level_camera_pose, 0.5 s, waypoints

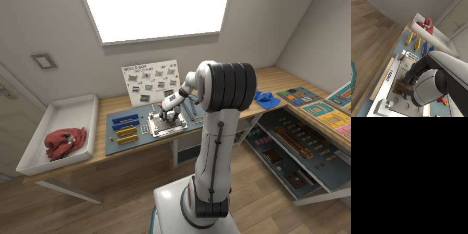R -29 606 534, -1 100 -1, -97 -1 -22, 18, tips 20 48 177, 34 83 178, 9 91 178, -14 61 80, -32 60 72. Base. Camera 669, 0 74 68, 100 0 0
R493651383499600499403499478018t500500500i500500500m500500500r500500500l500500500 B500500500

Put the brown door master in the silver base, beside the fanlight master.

R493652384499600500402499478003t502505498i500500499m500497499r500497503l501498504
